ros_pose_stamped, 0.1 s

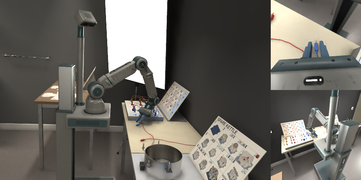R 396 54 36, -58 -48 -66, -65 76 1, 23. Base. Camera 170 -1601 683, 11 97 -23, 99 -9 7
pose: {position: {x: 0.3957, y: 0.0540, z: 0.0362}, orientation: {x: 0.316, y: -0.855, z: 0.139, w: 0.388}}
gripper: {position: 0.0227}
base: {forward: 0.0000, left: 0.0000, turn_left: 0.000}

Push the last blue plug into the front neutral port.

pose: {position: {x: 0.3956, y: 0.0538, z: 0.0233}, orientation: {x: 0.319, y: -0.853, z: 0.141, w: 0.387}}
